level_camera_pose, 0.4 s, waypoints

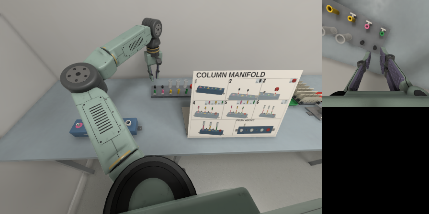R -40 380 567, 0 100 0, -91 0 -41, 24. Base. Head -10 50. Camera 485, 0 76 65, 100 0 0
R490595392500600500409500459024 B500500500 E500500

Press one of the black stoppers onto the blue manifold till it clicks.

R490612392
